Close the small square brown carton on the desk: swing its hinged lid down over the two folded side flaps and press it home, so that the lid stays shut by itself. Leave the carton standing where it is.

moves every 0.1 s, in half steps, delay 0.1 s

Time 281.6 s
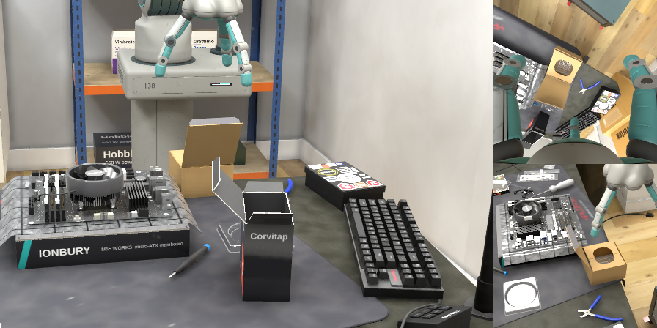C519 R484588670500600500598500522184t500394679i591553679m409553679e461483769

hold
Rt500509504i496498502m504498502
Rt500545512i479490509m521488509
Rt500584508i454477512m544474513
Rt500612487i441471509m556466509
Rt500597470i447474503m551470503
Rt500557473
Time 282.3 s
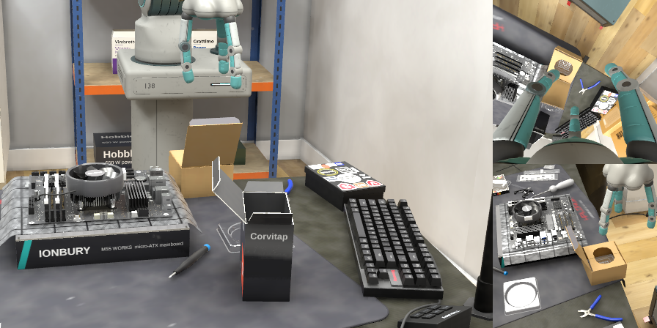C519 R484588670500600500598500522082t500474689i554534691m444532691e461483769

Rt500521486i492496500m509495499
Rt500505496i498499499m503498498
Rt500493505i495495490m510495489
Rt500486509i490490468m507497469
Rt500475514i499494449m500501449
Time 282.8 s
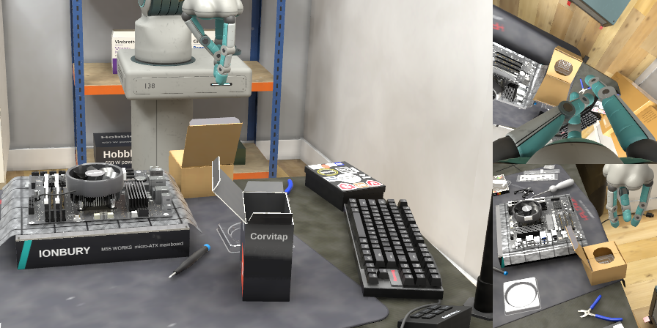C519 R484588670500600500598500522037t500530663i522519689m477513688e461483769

Rt500475513i507500455m494504457
Rt500481510i509505470m493505474
Rt500492503m495503493
Rt500497500i504502496m496502496
Rm498501496
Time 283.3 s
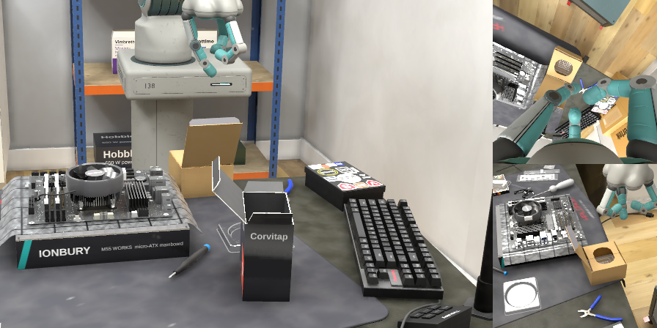C519 R484588670500600500598500522017t500502679i523513634m477513636e461483769

R501502487
R503506469500498500500
R506510445500496500500
R508514422500496500500
R511516410500496500500
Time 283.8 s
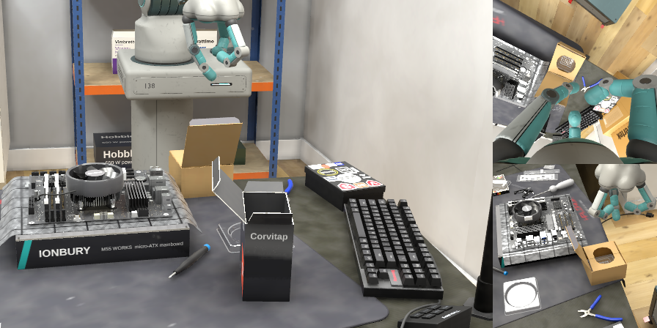C519 R485589663500600500597500523018t500500679i525514633m476514632e463485762

R512516406498496499500
R511518408498496499500
R509518407498494499500
R509514420
R507510441498498499500
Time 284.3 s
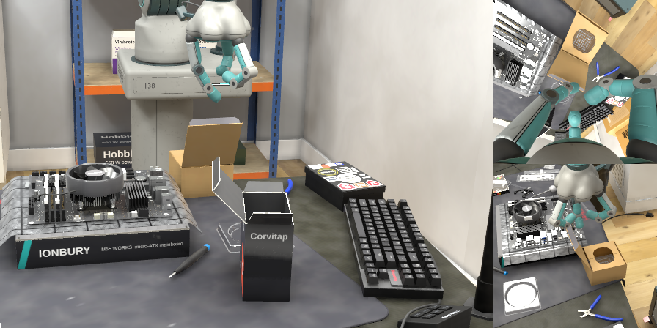C519 R488594638500600501596500528018t500500679i525514633m475514632e469500740

R504506461498498499500
R502504477
R502500490
hold
hold
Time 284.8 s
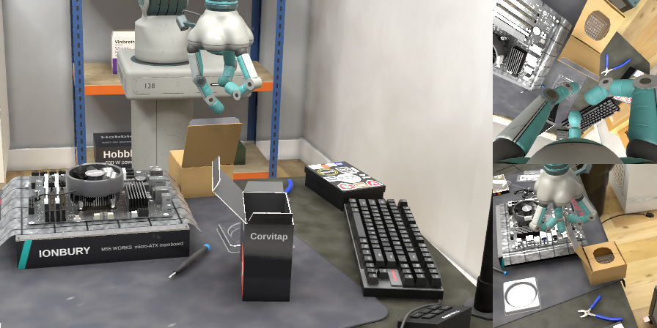C519 R489596628500600500596500529018t500500679i525514633m475514632e471509732

R500502500
R501518496
R503536493
R502548494
R500548500
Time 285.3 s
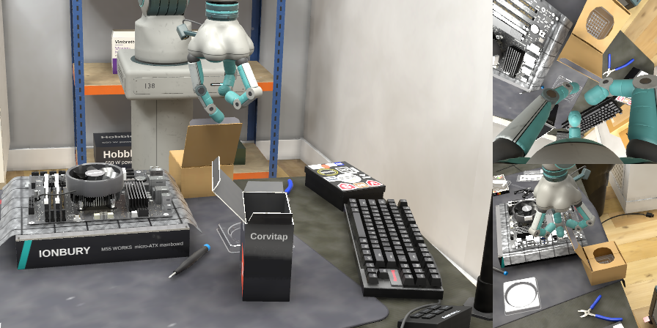C519 R489601627500600500596500529018t500500679i525514633m475514632e471510731

R495540513
R493524525
R488502538
R485486550
R480484565
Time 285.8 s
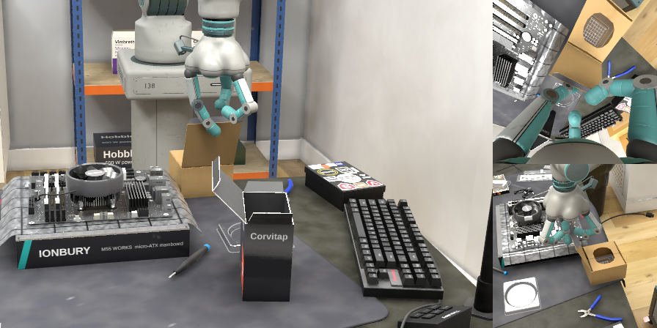C519 R487608633500600500596500529018t500500679i525514633m475514632e471508733

R477492579
R475502583
R477510579
R479526571
R480538565
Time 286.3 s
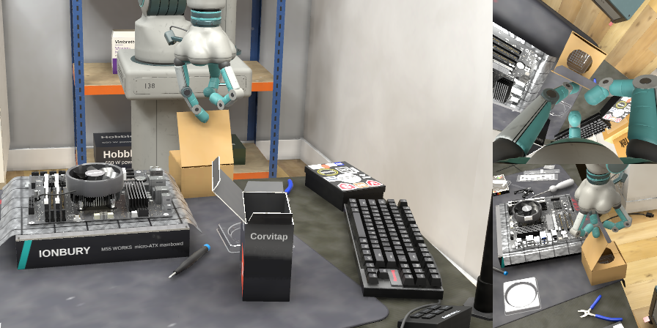C519 R481608654501600499596500529018t500500679i525514633m475514632e465494749

R482552558
R487558546
R490552532
R494536517
R497524507
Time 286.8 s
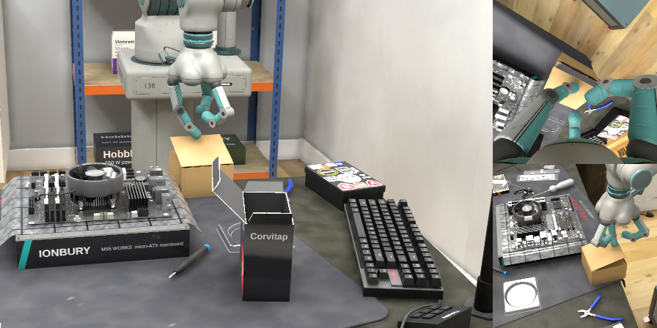C519 R477622667500600500596500529018t500500679i525514633m475514632e464491755

R499516504
R499510502
R499506502
R499506502
R499506502
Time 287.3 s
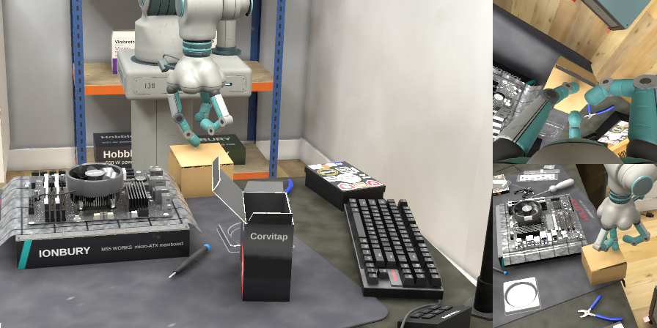C519 R477626668500600500596500529018t500500679i525514633m475514632e464492753

R499508502
R500508500
R500508500
R500508500
hold
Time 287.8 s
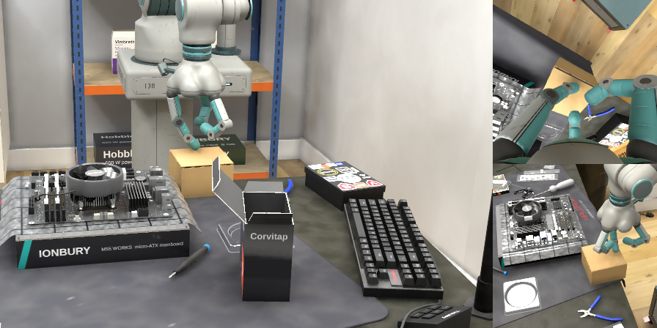C519 R477628668500600500596500529018t500500678i525514633m475514632e464493753

R502506501
hold
Rt500499501
R501502503
R501486503t500499502
R499464502
R501430498t500500501
R500408500t500500499
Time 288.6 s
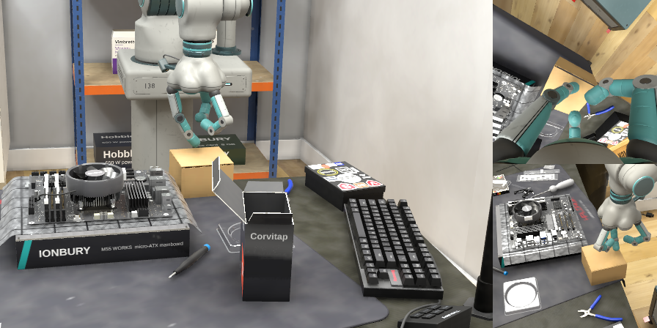C519 R477624668500600500596500529019t500499680i525514633m475514632e464492754

R501396498
R500402500t500500499
R500418500
R500438500
R500462500
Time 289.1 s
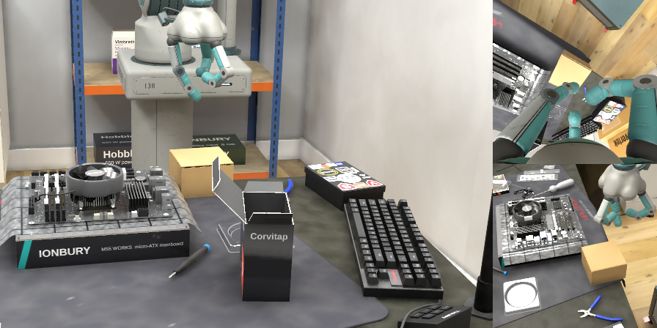C519 R477599668500600499596500529018t500500679i525514633m475514632e460485765

R500482500
R500494500
hold
hold
hold
Rt500485506i504502513m496502513
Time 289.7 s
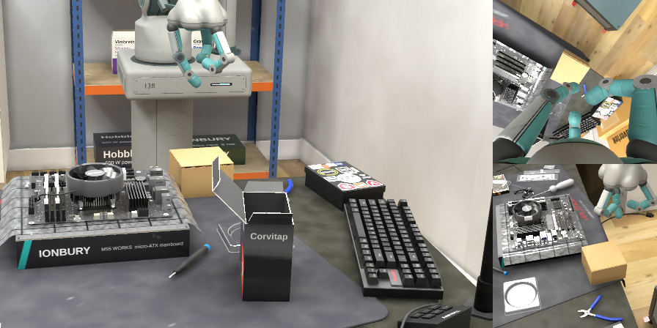C519 R477594668500600500596500529018t500500679i525514633m475514632e460484766

Rt500451511i521512537m478513537
Rt500417506i549529546m451529546
Rt500413494i559535532m440535532
Rt500442490i543525512m457525512
Rt500472491i524514499m476514499
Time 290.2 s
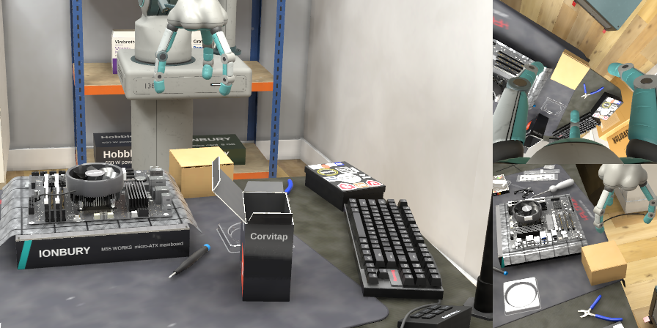C519 R477594668500600500596500529158t500411685i577545681m423545681e460484766

hold
hold
hold
Rt500499500
hold
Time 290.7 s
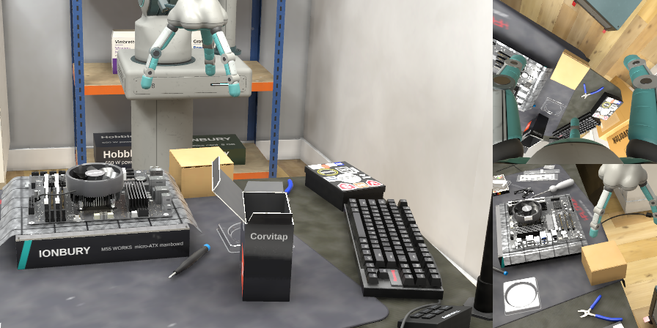C519 R477594668500600500596500529184t500395679i592553679m408553679e460484766

hold
hold
hold
hold
hold
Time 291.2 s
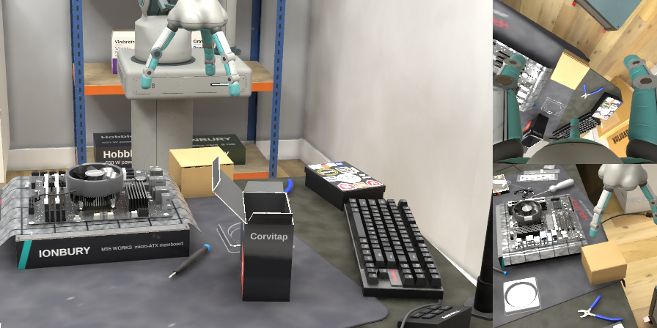C519 R477594668500600500596500529184t500394679i592553679m408553679e460484766

hold
hold
hold
hold
hold
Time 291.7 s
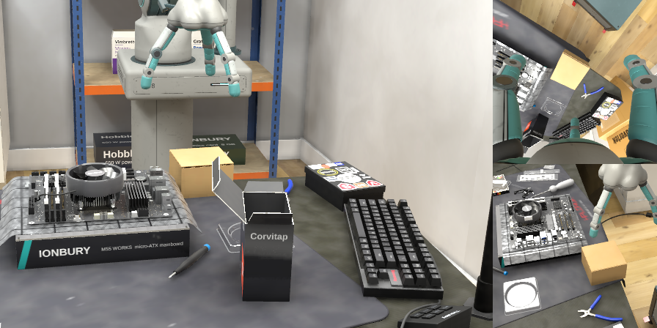C519 R477594668500600500596500529184t500394679i592553679m408553679e460484766

done
